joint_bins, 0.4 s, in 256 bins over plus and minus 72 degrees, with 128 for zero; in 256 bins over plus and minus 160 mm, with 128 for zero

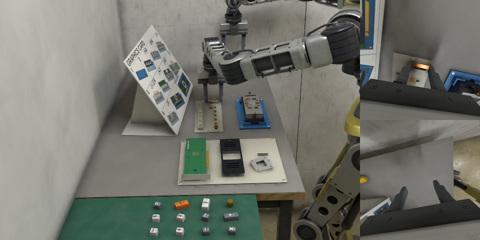R joints 94 32 -98 67 -85 85 -83, 560 -214 121, 0 0 -100, -88 -48 0, 67. L joints 71 12 -80 65 -109 87 -10, 522 51 18, 0 0 -100, -88 -47 0, 43. Torso joints 435. Base. Camera -186 1391 722, 48 -75 -46, -86 -51 -7

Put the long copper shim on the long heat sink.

128 128 128 128 128 128 128 154 131 135 130 151 131 138 143 76 128 128 128 128
